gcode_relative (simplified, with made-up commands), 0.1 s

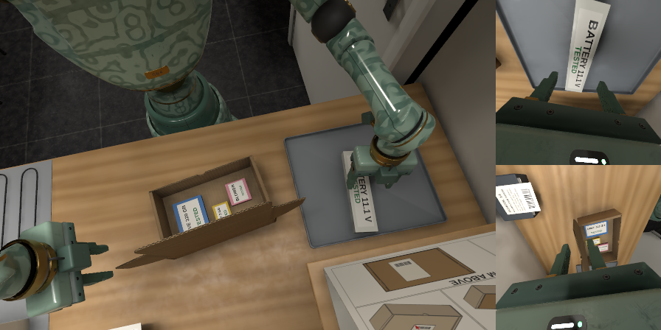R 574 -167 1069, -1 18 -98, -100 2 1, 33. L 585 372 898, 20 -7 -98, 34 94 1, 75. Base. Camera 681 84 1578, -33 6 -94, 35 94 -6

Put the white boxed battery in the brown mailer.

T2 G91 G1 X0.1 Y-0.2 Z-17.0 A0.0 B0.0 C0.3 S74.5
